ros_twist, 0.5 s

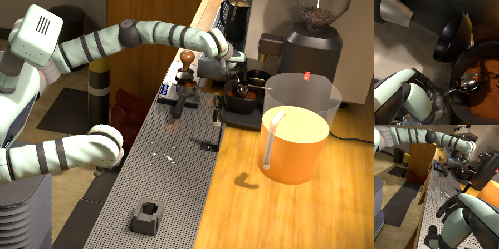R 501 -250 118, -30 12 -95, 35 94 0, 10, tips 14 24 90, 15 55 91, 6 37 62. L 748 381 112, -3 35 -94, -75 -63 -21, 0, tips 15 -32 91, 16 -44 92, 6 -38 54. Camera 843 -1386 1050, -11 83 -55, 98 19 9

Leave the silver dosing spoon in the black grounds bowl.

right_twist: {linear: {x: 0.000, y: 0.000, z: 0.000}, angular: {x: 0.00, y: 0.00, z: 0.00}}
right_gripper: {position: 0.010}
right_thumb: {thumb_x: 0.000, thumb_y: 0.000, thumb_z: 0.000}
right_index: {index_x: 0.000, index_y: 0.000, index_z: 0.000}
right_middle: {middle_x: 0.000, middle_y: 0.000, middle_z: 0.000}
left_twist: {linear: {x: 0.015, y: -0.019, z: -0.051}, angular: {x: -0.10, y: -0.05, z: 0.00}}
left_gripper: {position: 0.000}
left_thumb: {thumb_x: 0.000, thumb_y: 0.000, thumb_z: 0.000}
left_index: {index_x: 0.000, index_y: 0.000, index_z: 0.000}
left_middle: {middle_x: 0.000, middle_y: 0.000, middle_z: 0.000}
